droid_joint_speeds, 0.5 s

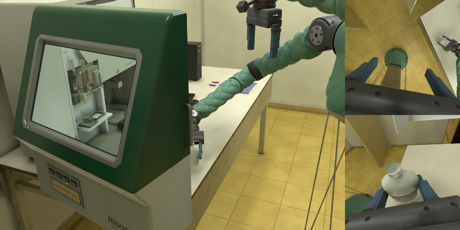R joints -2 61 -21 105 114 -44 -76, 628 -381 82, 33 80 -51, 92 -39 0, 61. L joints 111 30 -82 120 -65 96 -87, 543 -20 626, 0 0 -100, 0 -100 0, 110. Torso joints 802. Camera 1130 858 879, -29 -87 -41, -94 34 -4

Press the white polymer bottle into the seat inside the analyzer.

[0.08, 0.20, -0.08, 0.12, -0.41, 0.62, 0.89, 0.53, 0.00, 0.00, 0.00, 0.00, 0.00, 0.00, 0.00, 0.00, 0.000]
